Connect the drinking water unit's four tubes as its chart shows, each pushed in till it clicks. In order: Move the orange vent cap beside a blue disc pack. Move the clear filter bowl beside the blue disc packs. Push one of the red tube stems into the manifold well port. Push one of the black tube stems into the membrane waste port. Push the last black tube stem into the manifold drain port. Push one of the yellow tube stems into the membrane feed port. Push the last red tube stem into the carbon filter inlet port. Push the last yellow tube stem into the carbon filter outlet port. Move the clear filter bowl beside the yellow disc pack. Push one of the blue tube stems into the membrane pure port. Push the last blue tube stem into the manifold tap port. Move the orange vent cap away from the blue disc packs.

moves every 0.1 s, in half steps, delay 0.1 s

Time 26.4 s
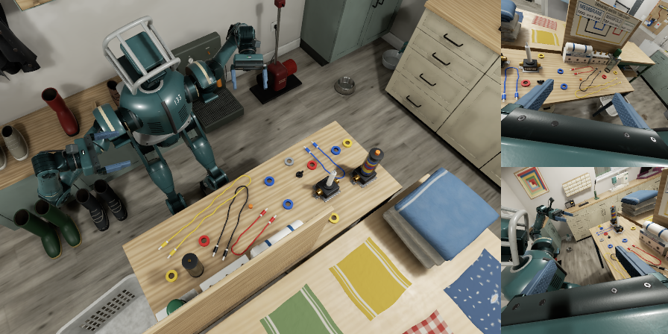C560 R397712389584529546544511411110e317762374 L498729467508543410402486485110e484750576

hold
R500496500 L500496500
R500486500e500486500 L500486500e500486500
R500474500e498472500 L500472500e500470500
R500462500e500460500 L500460500e500460500
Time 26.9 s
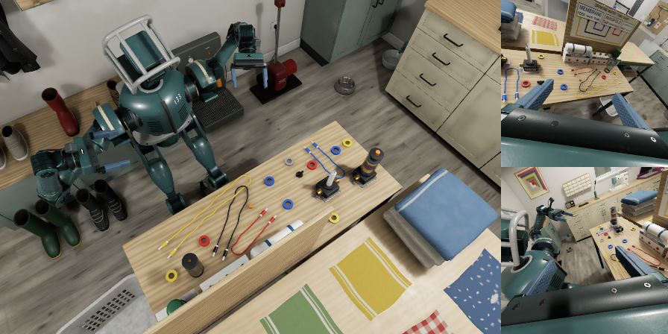C560 R397710389584529546544511411110e317761374 L498726467508543410402486485110e484749576

R500452500e506454497 L500452500e504456498
R500448500e506452495 L500450500e506454497
R500452500e502452498 L500452500e502454500
R500458500e500456500 L500458500e500458500
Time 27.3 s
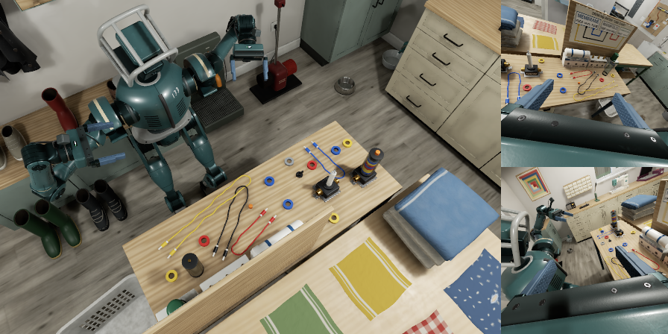C560 R397699389584529546544511411110e318751374 L498716467508543410402486485110e485740575

R500460500e500460500 L500460500e500460500
R500460500e498460500 L500462500e500460500
R500458500e500458500 L500458500e500458500
R500458500e500458500 L500458500e500458500
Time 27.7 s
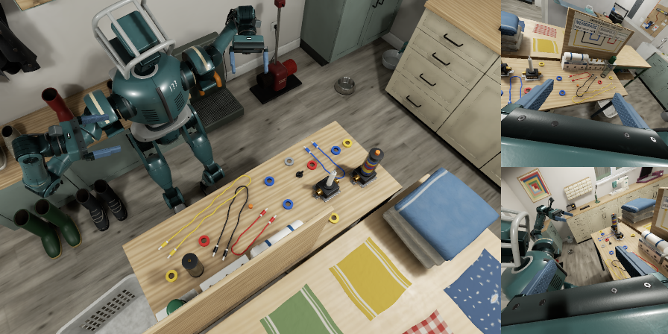C560 R397689389584529546544511411110e318740374 L498705467508543410402486485110e485728575

R500460500e500460500 L500460500e500458500
R500458500e498458500 L500460500e498458500
R500464500e498464500 L500464500e498464502
R500470500e496468502 L500470500e496466502
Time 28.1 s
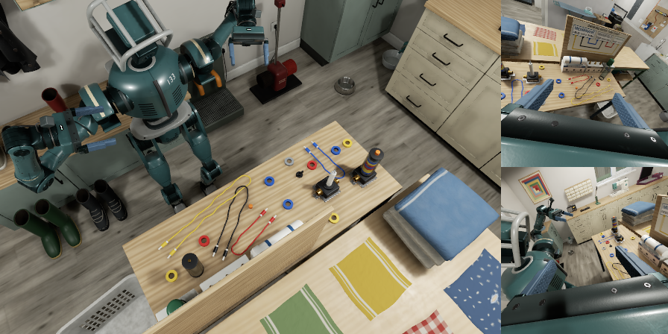C560 R397680389584529545544511411110e318731374 L498697467508543410402486485110e485719575

R500478500e492474505 L500478500e492470505
Re492484505 L500488500
R500498500
hold
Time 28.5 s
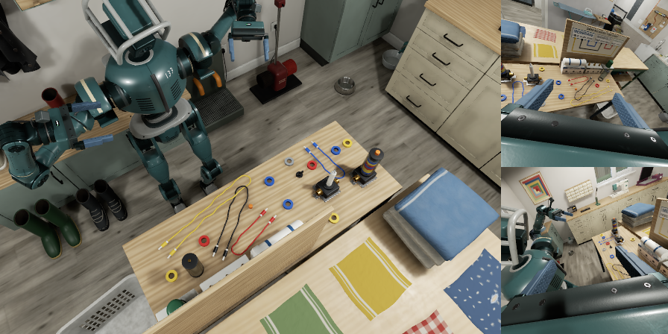C560 R397677389584529546544511411110e316727375 L498694467508543410402486485110e484715576

hold
hold
hold
B506503500
L500500500 B518509500
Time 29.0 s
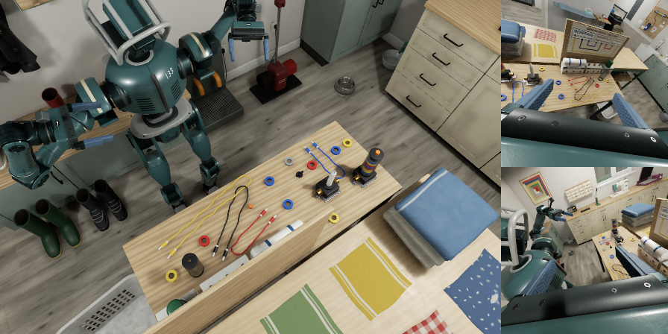C560 R397677389584529546544511411110e317727375 L498694467508543410402486485110e484715576

B532516500
B543521500
B549524500
B551525500
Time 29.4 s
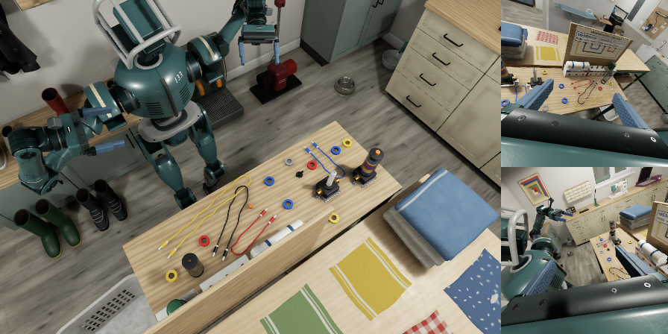C560 R412677381584529545544511411110e334727365 L513694459508543410402486485110e501715566

B549524500
B543521500
B533516500
B521510500
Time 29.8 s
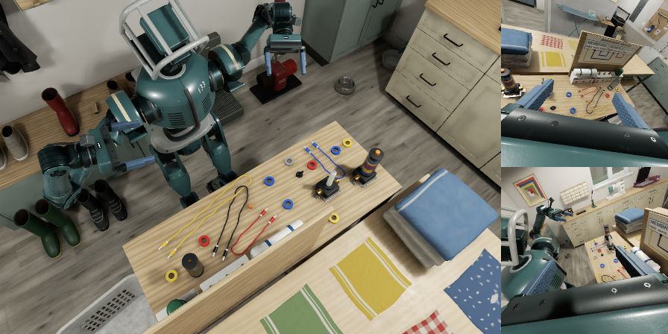C560 R432677369584529546544511411110e353727354 L534694447507543410402486485110e520715555

hold
hold
R494502503 L496498500500500500460 B500500500
R493516493500506504500 L510506481502498500460
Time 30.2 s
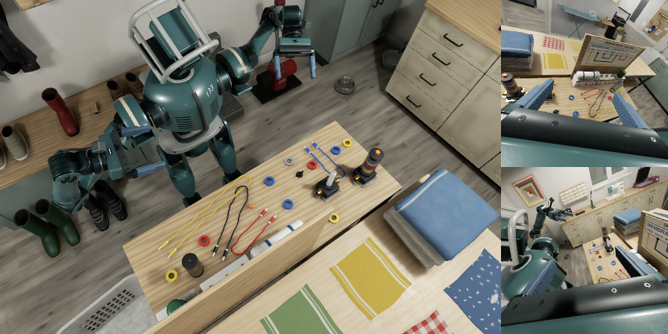C560 R434677368584529546544511411110e354727353 L536694446508543410402486485110e522715554

R494532481499514508500 L526516455504496500460
R483548474499520512500 L530524437506494499500
R473558471499524514500 L529526429506492501500
R475558470499526514500 L529530427506492501460
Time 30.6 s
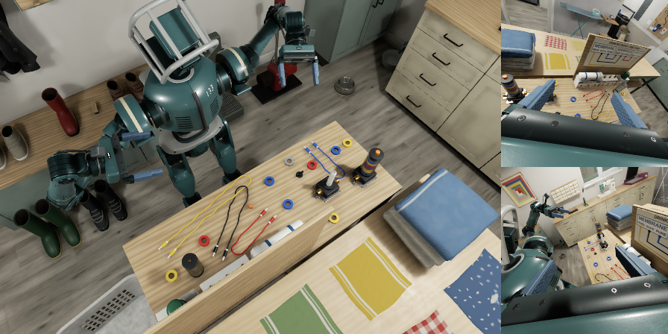C560 R432685363587535536533513407110e343728361 L541698435510547412403487482096e532709547

R479556472497524514500e449500548 L527532429504492500460
R482550478497520512500e478520524 L522530437504494500460e573522430
R484542480499516510500 L513526448504496500462e578554420
R486536481501514510500 L510524459502496500500e578586401
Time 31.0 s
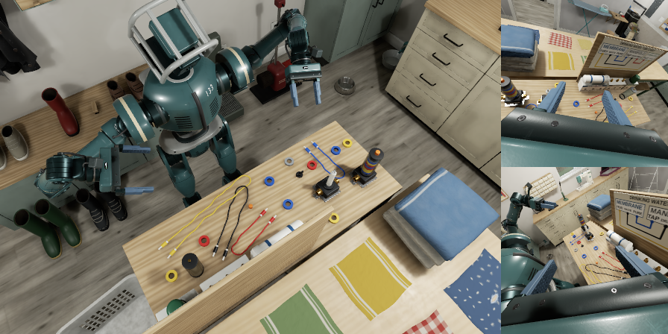C560 R427697358588544520515514402110e336732367 L547704420514550415404487476060e548713531

R488532485499514508500 L510522463502496500500e564592395
R486534483499514508500 L508524459504494500500
R479548476499520512500e501536510 L504538441506494499500
R473562469500526516500e498544516 L500554426506494499500
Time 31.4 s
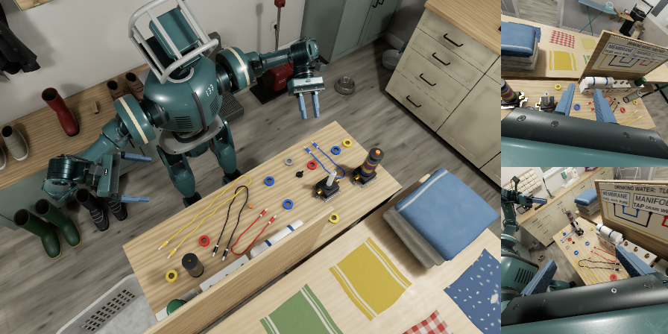C560 R424705354586550510503514401110e337739368 L549710411517553417405487473035e560730509

R470568465500528518500 L498562424506492501500
R468570465500528518500 L492566426508490501500
R468570467498530518500 L487570431508490499500
R468568467498530518500 L481574436508492499500
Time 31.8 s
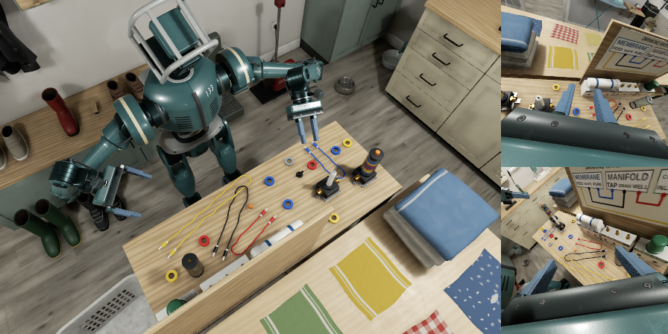C560 R418720346579560492480512403110e339751372 L548724394522558421407488466035e562738490

R468568467498528518500 L476576442508490501500
R468568467498528518500 L468578447508490501500
R469568469500528516500e493530533 L463580454508490501500
R469568469500528516500e490526537 L457582458508490501500
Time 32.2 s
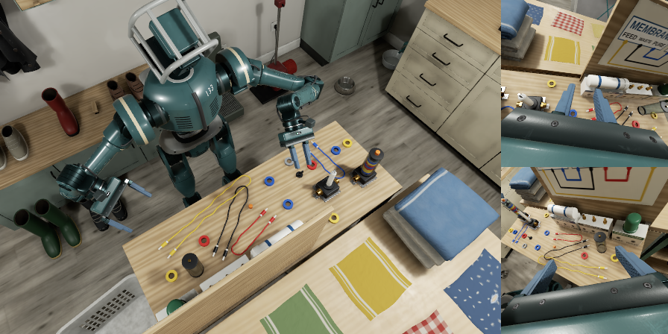C560 R411735339567570474458507410110e338759379 L542741381527563427409491459035e559746476

R471566473497524514500e494526535 L452582467508490499500
R475560476497520512500e497528532 L449582473510490499500
R482550482499514508500 L444580480510490501500
R489538489501508506500 L440578486508490501500
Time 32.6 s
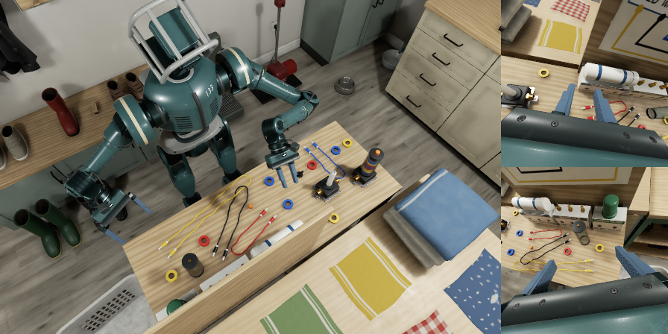C560 R405748333554575463443501418110e338765386 L531760374532568434413494451035e553755464

R493520495500504504500 L435578495508492501500e470528461
L434576501508492501500e480504460
R500500500 L432574507508490501500e488488457
L431572513508490501500e487482451
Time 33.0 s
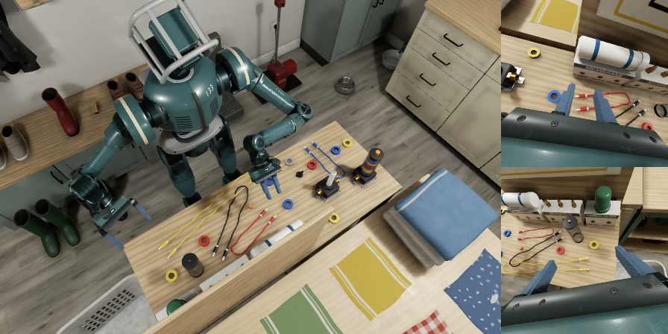C560 R403752332552577461441500420110e338766387 L518775373536571440416496446035e548759458

L430568519508492501500e483482450
L434568523508492501500e479484450
L446566522508494501500e480486458
L460564518506496501500e480490466
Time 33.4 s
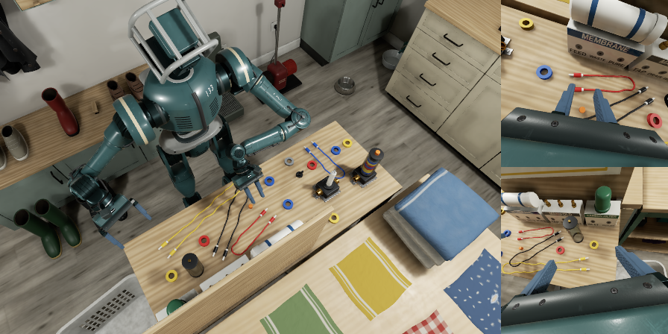C560 R403752332552577461441500420110e338766387 L502792377540575447420499439035e543754445

L475554511504498502500e488492477
L488540505502498502500e494488484
L496520502e499490492
L500506500
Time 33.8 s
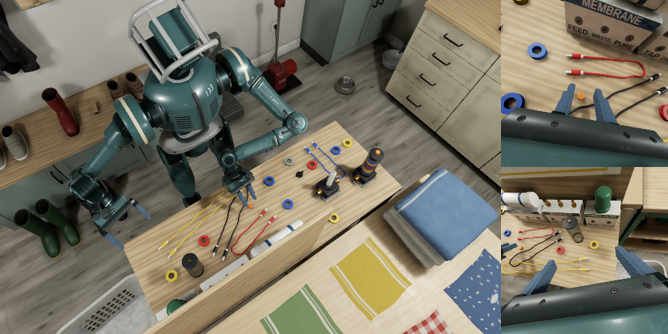C560 R403752332552577461441500420110e338766387 L497803379541576449422500438035e541752441

hold
hold
hold
L500516500e500496496
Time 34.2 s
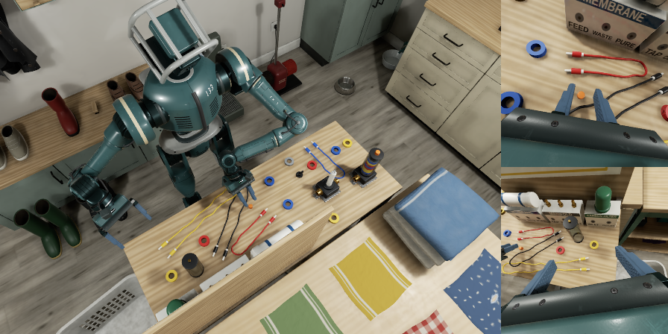C560 R403752332552577462441500420110e338766387 L497803379540576450422500438035e541752441

L500532500e499488490
L500540500e497486486
L500540500e495488486
L500534500e495498492
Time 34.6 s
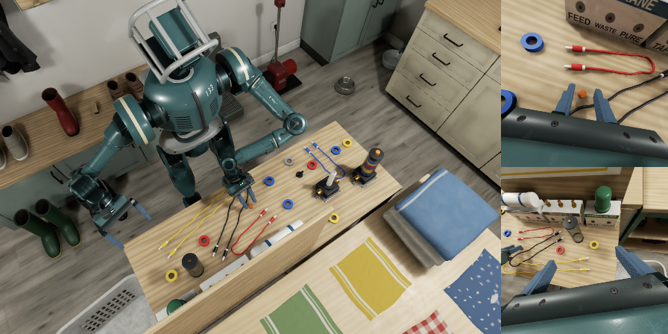C560 R403752332552577461441500420110e338766387 L497810379540576449422500438035e541750439

L500524500
L500512500
hold
hold
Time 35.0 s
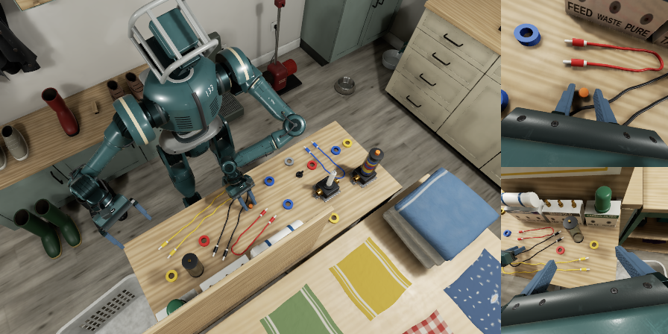C560 R403752332552577461441500420110e338766387 L497814379540576449422500438035e540751438

L500500502500500500497
hold
L500500500500500500497
hold
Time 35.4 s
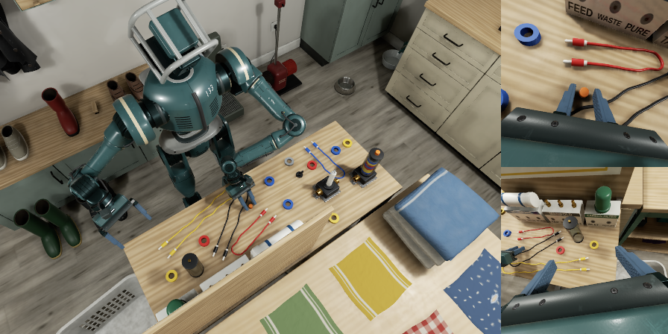C560 R403752332552576461441500420110e338766387 L497814379540576449422500438029e540751438

L500500500500500500497
hold
L500500500500500500497
hold
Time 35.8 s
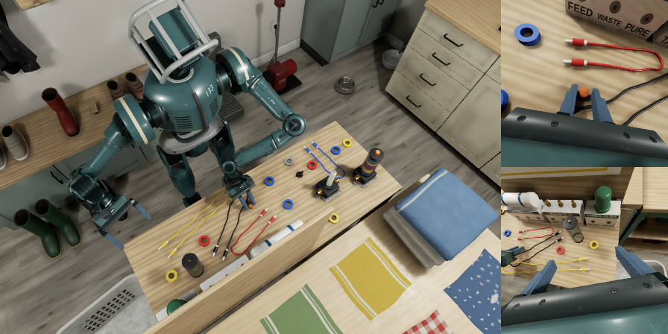C560 R403752332552577461441500420110e338766387 L497814379540576449422500438023e540751438

L500500500500500500497
hold
L500500500500500500497
hold
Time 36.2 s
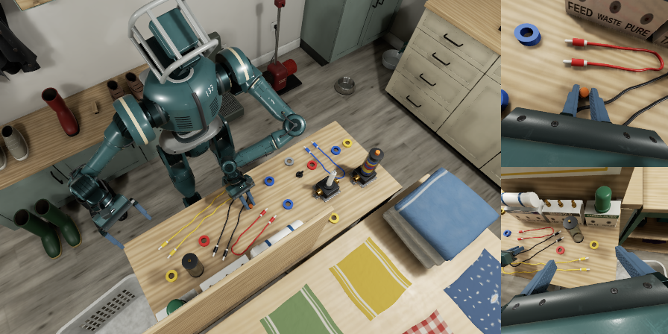C560 R403752332552577461441500420110e338766387 L497814379540576449422500438018e540751438

L500500500500500500497
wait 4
L500500500500500500497
hold
hold
hold
L500490500
L500480500
L504472500
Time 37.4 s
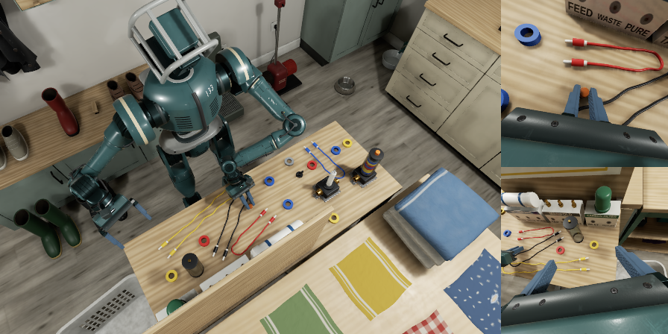C560 R403752332552577461441500420110e338766387 L497813379540576449422500438017e540750438

L510468499
L528472495500502500500
L546480493500506500500
L567488491500506500500
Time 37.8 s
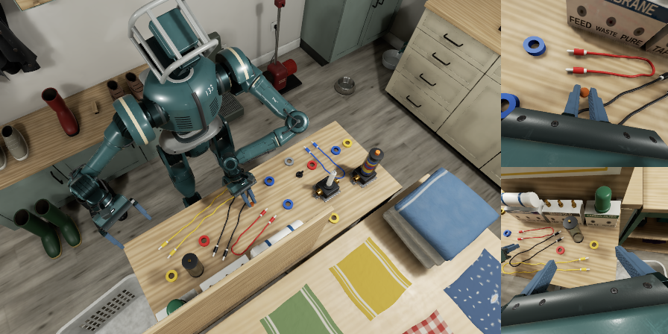C560 R403752332552576461441500420110e338766387 L501807378540576449421500439017e545745441

L581494490500508500500e545464550
L589500489500508500500
L591500489500508500500
L593500488500508500500
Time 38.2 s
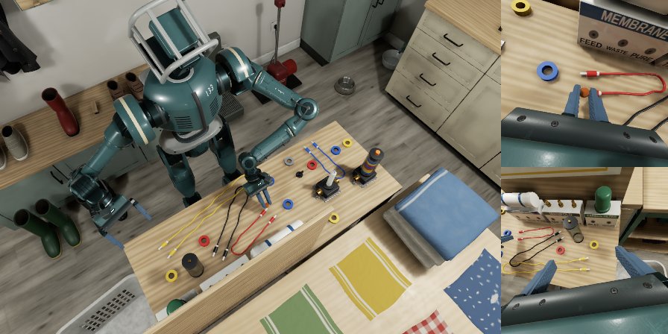C560 R403752332552576461441500420110e338766387 L520806376537576447417500444017e554739453

L591500489500508500500
L591500489500508500500e523474546
L587502489500508500500e518474538
L575506490500508500500
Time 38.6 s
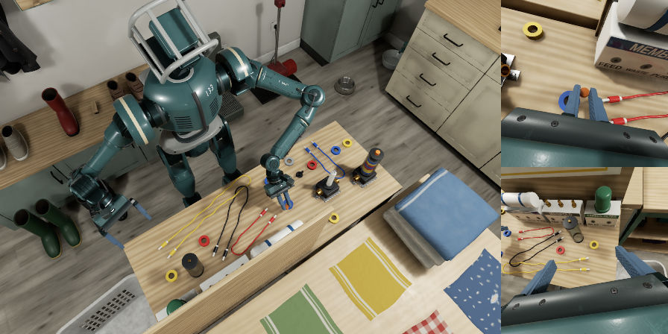C560 R403752332552576462441500420110e338766387 L540805374533576445414500449017e559733463

L560514494500506500500
L538522496
L518528498500502500500
L506526497
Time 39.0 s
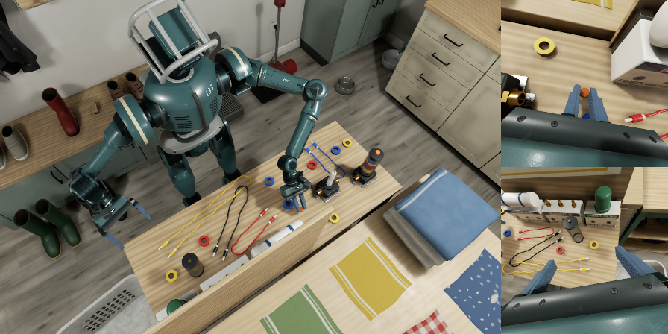C560 R403752332552576461441500420110e338766387 L551808373531577444412500452017e560733466

L502520500
L498510500
hold
hold
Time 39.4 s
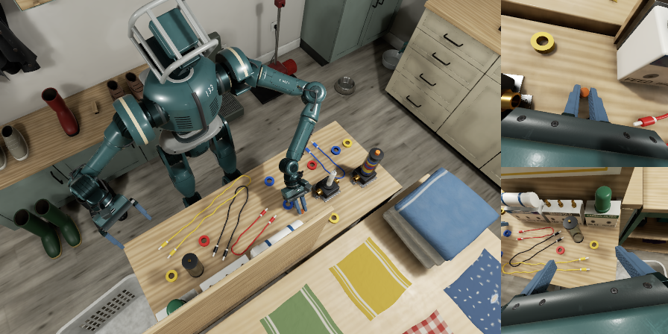C560 R403752332552577461441500420110e338766387 L552813372531577443412500453017e560736465

L500502500
L500504500
L500506500
L500508500
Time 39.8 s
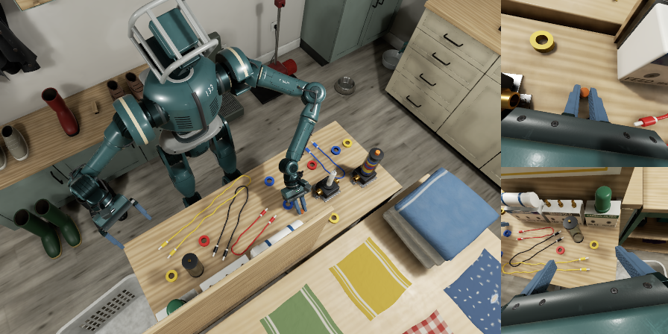C560 R403752332552577461441500420110e338766387 L552814372531577443412500453017e559736465

L500508500
L500500500
hold
hold
hold
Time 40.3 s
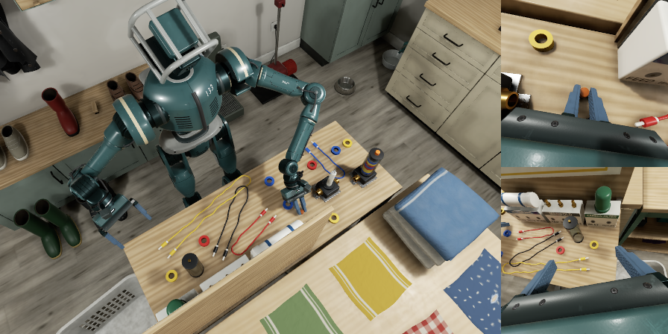C560 R403752332552577461441500420110e338766387 L552814372531577443412500453017e559737465

hold
hold
L500500500500500500518
hold
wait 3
